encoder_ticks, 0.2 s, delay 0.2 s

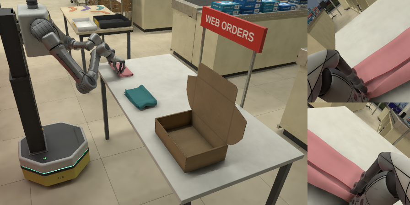R joints 26 27 -49 118 3 -90 60, 571 -107 844, 5 0 -100, 100 2 5, 2, tips 16 35 135, 24 53 135, 7 55 134, -11 52 132. L joints 28 30 -53 119 4 -91 66, 566 103 845, 5 0 -100, -100 -2 -5, 0, tips 16 -37 136, 24 -54 136, 7 -53 135, -11 -52 132. Torso joints 742. Base. Camera 16 -1875 1696, 37 77 -52, 91 -42 3
2338,2361,1490,3395,2087,1025,2730,2,16,35,135,24,53,135,7,55,134,-11,52,132,2368,2386,1442,3403,2096,1009,2802,0,16,-37,136,24,-54,136,7,-53,135,-11,-52,132,742,0,0,2048

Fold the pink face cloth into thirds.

2410,2347,1535,3304,2179,1038,2693,0,18,58,127,21,41,130,6,51,132,-11,52,132,2442,2373,1476,3311,2186,1029,2773,0,19,-63,126,21,-40,130,6,-46,132,-11,-52,132,741,0,0,2048
